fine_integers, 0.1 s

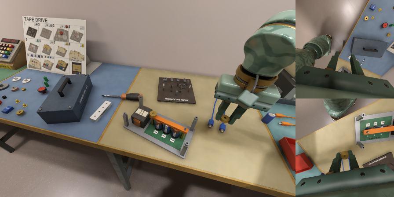R 431 -222 969, 0 1 -100, 41 91 1, 23. L 440 361 1124, 0 0 -100, 100 0 0, 36. Base. Head 0 43. Camera 204 0 1255, 73 0 -68, 0 -100 0
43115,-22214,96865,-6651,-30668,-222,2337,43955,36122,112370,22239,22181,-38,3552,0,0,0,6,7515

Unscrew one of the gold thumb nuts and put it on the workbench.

43067,-26802,96516,-12270,-28927,-92,1359,43956,36095,112387,22245,22185,-21,3552,-1,-5,2,0,7516
